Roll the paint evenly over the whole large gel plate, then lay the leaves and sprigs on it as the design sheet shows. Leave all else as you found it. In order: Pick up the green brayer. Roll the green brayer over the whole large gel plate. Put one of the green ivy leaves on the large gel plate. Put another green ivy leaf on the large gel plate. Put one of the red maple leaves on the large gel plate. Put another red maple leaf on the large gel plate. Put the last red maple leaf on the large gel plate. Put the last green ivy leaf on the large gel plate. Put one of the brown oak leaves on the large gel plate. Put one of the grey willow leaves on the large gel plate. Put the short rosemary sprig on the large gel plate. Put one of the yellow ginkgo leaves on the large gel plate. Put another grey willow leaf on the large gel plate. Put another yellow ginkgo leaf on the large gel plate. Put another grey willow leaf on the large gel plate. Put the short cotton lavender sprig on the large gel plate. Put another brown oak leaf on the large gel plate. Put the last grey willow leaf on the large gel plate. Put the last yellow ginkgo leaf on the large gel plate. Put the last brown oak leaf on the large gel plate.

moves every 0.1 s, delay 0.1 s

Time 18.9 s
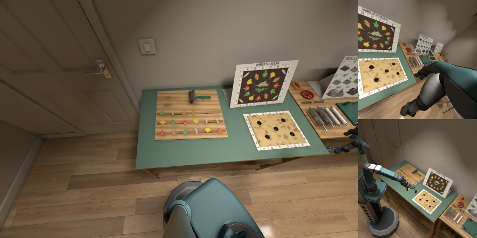C560 R643611291500600500579500561077t515501624i524590625m506594625e557531218 E558560

R458526549500485500500t500512500i500488500m500488500
R457527550500485500500t500512500i500489500m500488500
R457526550501485500500t500510500i500495500m501490500
R457526550501486500500t500503500i500497500m501495500
R456526550501486500500t500502500m500497500
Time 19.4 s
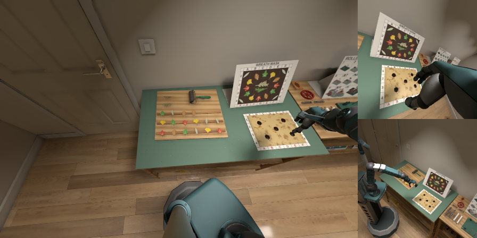C560 R623625315500600499560500580043t515517624i524575625m506576625e561533228 E558560

R456526550501486500500i500498500
R456526550500487500500t500507499i500495499m500496499
R457526550501488500500t500502500i500498500m500498500
R457527549501488500500i500501500m501500500
R456527549501488500500m500501500
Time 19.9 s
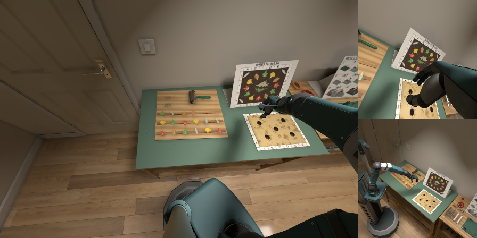C560 R604637338501600499541501591036t515521624i524571625m506573625e563538243 E558560

R456527548501489500500m500501500
R457528548501490500500t500499500
R457528548501490500500
R458528548501490500500
R458528548501491500500
